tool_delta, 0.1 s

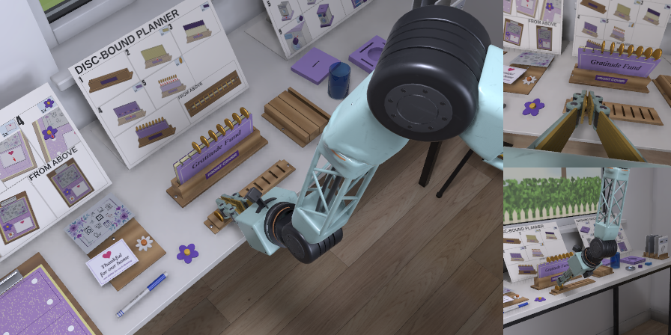R -130 1132 729, -55 59 60, 74 0 67, 4. Camera 1186, -5 80 59, 100 6 0

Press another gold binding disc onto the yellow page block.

R537500494500500500496
